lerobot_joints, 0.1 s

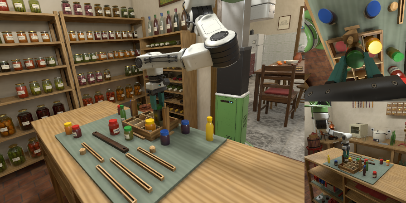R joints -49 70 111 130 -61 -88 5, 576 -92 156, 0 0 -100, 100 -1 0, 43. Torso joints 607. Base. Camera 1138 503 430, -63 -72 -29, -73 68 -9
{"j1.pos": -49.0, "j2.pos": 70.2, "j3.pos": 111.0, "j4.pos": 130.5, "j5.pos": -61.3, "j6.pos": -88.1, "j7.pos": 4.9, "grip.pos": 45, "t1.pos": 607.3, "forward.pos": 0.0, "left.pos": 0.0, "turn_left.pos": 0.0}

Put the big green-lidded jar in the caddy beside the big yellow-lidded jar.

{"j1.pos": -49.2, "j2.pos": 69.9, "j3.pos": 111.6, "j4.pos": 129.9, "j5.pos": -60.7, "j6.pos": -87.5, "j7.pos": 5.3, "grip.pos": 35, "t1.pos": 607.4, "forward.pos": 0.1, "left.pos": 0.1, "turn_left.pos": 0.0}
